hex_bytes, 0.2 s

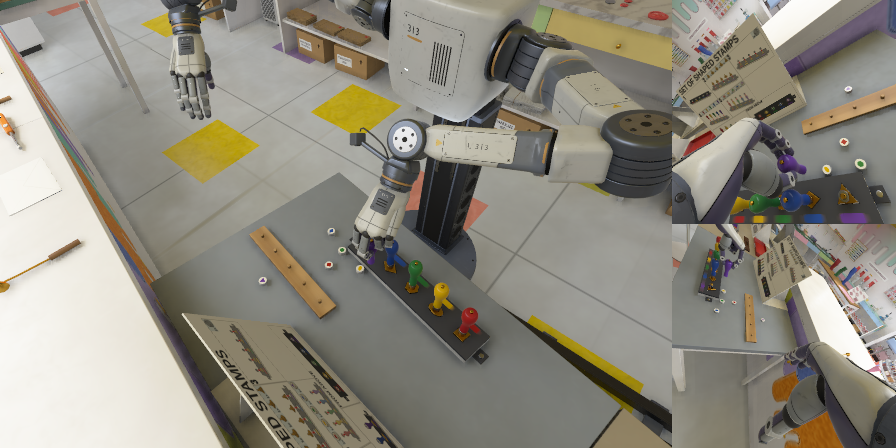R -326 525 825, 0 100 0, 7 0 -100, 96, tips 15 -12 123, 21 106 124, 4 106 125, -13 107 122, -28 104 102. L 37 648 479, 0 100 1, 57 0 83, 19, tips 15 -28 125, 25 -61 126, 6 -63 125, -10 -42 56, -22 -42 51. Base. Camera 1638, -4 77 63, 100 5 0

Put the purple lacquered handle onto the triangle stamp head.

80080080080080080000080080080080080080080080080080080080080080080087F8EF802804800350F388008008008008008008008008008017EA7F8800800800800800800
